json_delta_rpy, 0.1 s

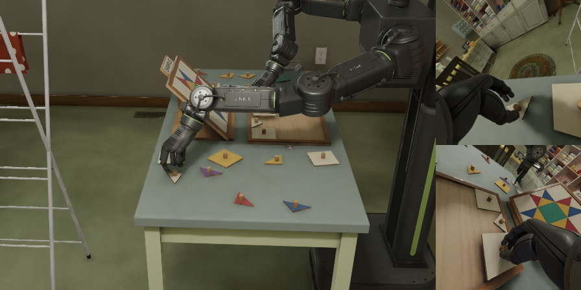R 446 3 40, 0 0 -100, 73 68 0, 5, tips 13 31 105, 20 50 105, 5 48 106, -8 34 54, -18 33 48. L 708 405 37, 1 -1 -100, -72 -69 0, 25, tips 12 -20 105, 20 -58 106, 5 -58 105, -8 -34 55, -18 -33 49. Base. Camera 540 1665 797, 3 -88 -48, -100 -4 0

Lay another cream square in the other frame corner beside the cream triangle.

{"right": {"position": {"x": 0.5, "y": -0.2, "z": -1.7}, "rotation": {"roll": 0.0, "pitch": 0.0, "yaw": 0.2}, "grip": 0.00}}
